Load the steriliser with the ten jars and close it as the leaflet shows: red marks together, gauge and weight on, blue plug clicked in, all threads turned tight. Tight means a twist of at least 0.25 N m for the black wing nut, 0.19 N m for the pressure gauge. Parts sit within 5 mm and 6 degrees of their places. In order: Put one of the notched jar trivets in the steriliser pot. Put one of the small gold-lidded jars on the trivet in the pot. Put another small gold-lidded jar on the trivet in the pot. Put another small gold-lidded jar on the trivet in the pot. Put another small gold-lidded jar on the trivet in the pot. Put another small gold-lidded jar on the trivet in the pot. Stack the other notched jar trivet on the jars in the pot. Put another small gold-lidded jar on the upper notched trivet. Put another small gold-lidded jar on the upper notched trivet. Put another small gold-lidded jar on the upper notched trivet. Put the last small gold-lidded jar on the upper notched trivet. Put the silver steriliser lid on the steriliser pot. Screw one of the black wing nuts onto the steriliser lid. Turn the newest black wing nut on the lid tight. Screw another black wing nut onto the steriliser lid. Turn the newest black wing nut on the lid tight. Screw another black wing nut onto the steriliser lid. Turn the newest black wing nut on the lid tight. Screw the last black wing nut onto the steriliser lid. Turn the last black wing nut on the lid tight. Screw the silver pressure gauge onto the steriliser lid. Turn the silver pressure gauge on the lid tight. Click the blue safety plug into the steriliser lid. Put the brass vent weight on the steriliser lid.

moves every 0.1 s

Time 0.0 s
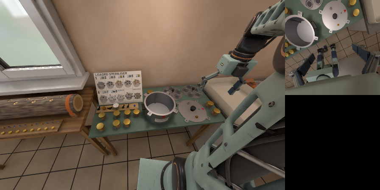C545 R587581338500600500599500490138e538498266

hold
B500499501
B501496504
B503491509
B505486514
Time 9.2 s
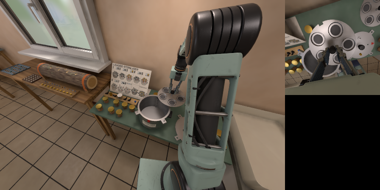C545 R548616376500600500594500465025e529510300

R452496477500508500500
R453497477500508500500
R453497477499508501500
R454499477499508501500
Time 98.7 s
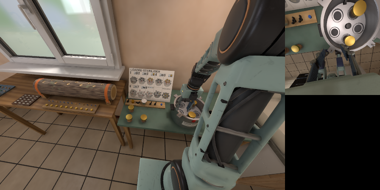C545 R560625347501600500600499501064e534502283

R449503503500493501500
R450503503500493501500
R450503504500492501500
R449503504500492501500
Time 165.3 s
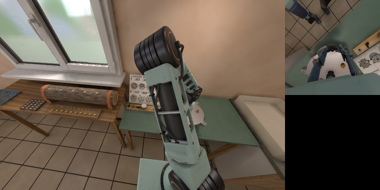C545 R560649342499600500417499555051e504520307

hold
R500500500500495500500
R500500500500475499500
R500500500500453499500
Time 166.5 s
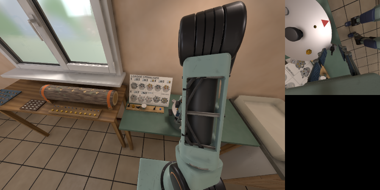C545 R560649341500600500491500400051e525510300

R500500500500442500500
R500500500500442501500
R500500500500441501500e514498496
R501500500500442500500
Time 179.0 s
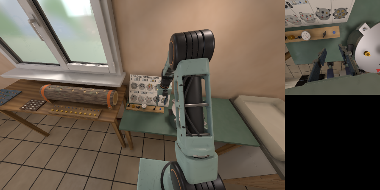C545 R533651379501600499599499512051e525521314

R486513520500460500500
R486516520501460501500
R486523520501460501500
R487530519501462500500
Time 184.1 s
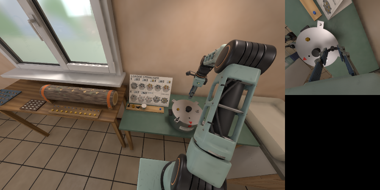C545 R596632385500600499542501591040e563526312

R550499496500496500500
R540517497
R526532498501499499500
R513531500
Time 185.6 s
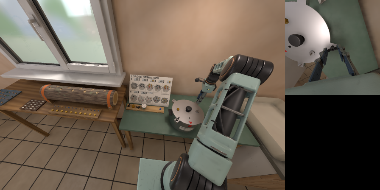C545 R614646384501600500538500593040e574537316

R500506500500499500500
hold
hold
R500500500
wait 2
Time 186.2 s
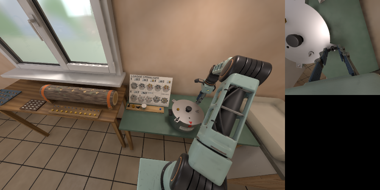C545 R614648384501600500537500593040e574538316

R500502500
R500503500500504500500
R500502500500524500500e492501506
R500502500500544500500
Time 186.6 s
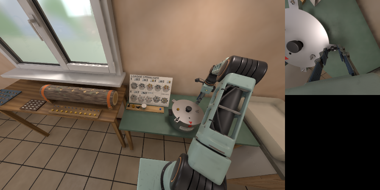C545 R614648384500600500558500581040e573538317

R500502500500553500500
R500501500500555500500
R500501500500555500500
R500501500500556500500
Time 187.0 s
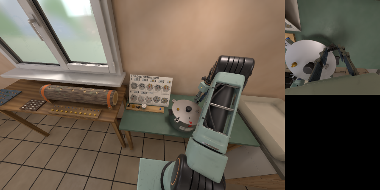C545 R614648384500600500599500511040e568539320

R500501500500556500500
R500501500500555500500
R500501500500555500500
R500501500500554501500
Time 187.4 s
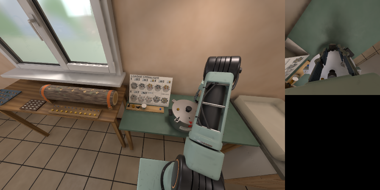C545 R614648384500600500575499434040e563540324

R500500500500555501500
R500500500500556500500
R500500500500555500500e487506509
R500500499500554500500
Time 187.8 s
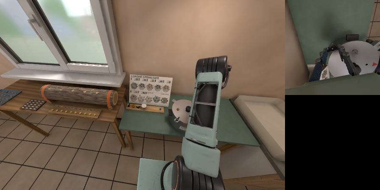C545 R614648384500600499500499400040e558542327

R500500499500555500500
R500500499500555500500
R500500499500555500500
R499500499500555500500
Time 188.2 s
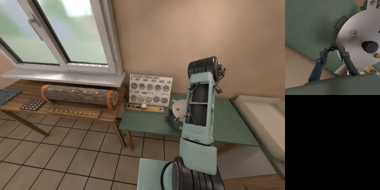C545 R614648384500600500426500433040e553545330

R499500499500555500500
R499500499500555500500
R499500499500555500500e489510508
R499501499500555500500
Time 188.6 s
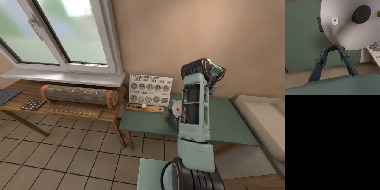C545 R614648384500600500401500510040e549548333

R499501499500555500500
R499500499500551501500
R499500499500532501500
hold
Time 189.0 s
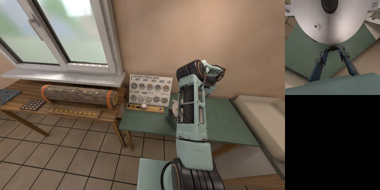C545 R614648384501600500424500565040e546551335

hold
hold
R499500499500500500510
hold
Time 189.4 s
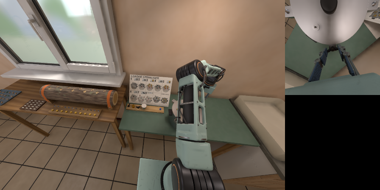C545 R614648384501600500424501565047e545551335

R500500500
hold
R500501500500486501500
R500500500499463500500
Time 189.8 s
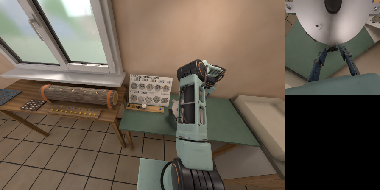C545 R614648384500600500415500552050e546551335

R501500500500447500500
R500500500500441500500e508493495
R501500500500440500500
R500500500500441500500
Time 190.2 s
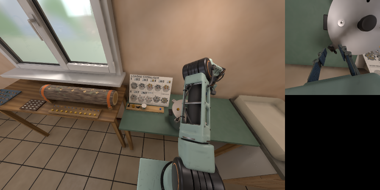C545 R614648384500600499406500466050e550548332

R500499500500441500500
R500500500500442500500
R500500501500441500500
R500500500500441500500
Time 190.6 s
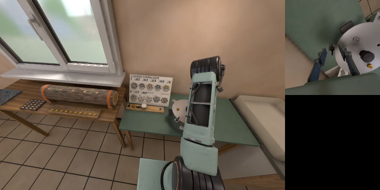C545 R614648384501600499468499405050e555544329

R500499500500441501500
R500500499500442501500e510495494
R501500500501442500500
R500500500500441500500
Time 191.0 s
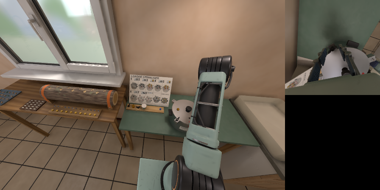C545 R614648384500600500553500415050e559541326

R500500500500441500500
R500500500500441500500
R500500500500442500500
R500500500500441500500
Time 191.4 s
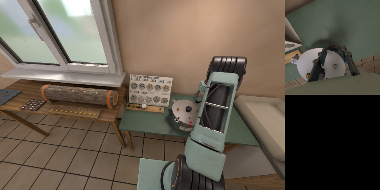C545 R614648384500600499599500489050e565539322

R500500500500442500500
R500500500500441500500
R500500500500442500500
R500500500500441500500
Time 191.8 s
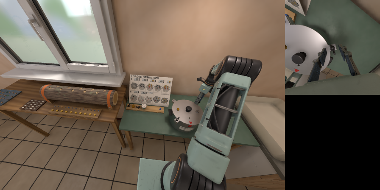C545 R614648384501600499571500571050e571539319

R501499500500442500500
R500500500500442500500
R500500500500441500500
R500500500500441500500e511502493
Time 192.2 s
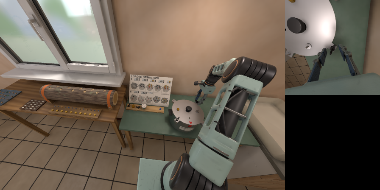C545 R614648384501600499489501599050e577539315

R500500500500441500500
R500500500500441500500
R500500499500455500500
R500501499500478501500
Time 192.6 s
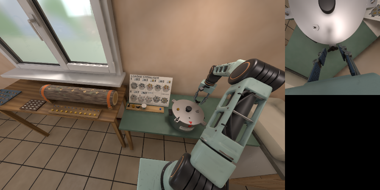C545 R614648384501600500425501566050e582540312

R500501500500495501485
hold
hold
hold
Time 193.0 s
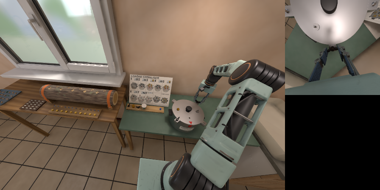C545 R614648384500600500424500565041e582540312

hold
R501499499500500499493
R501499499500514499504
R501500499500538500500
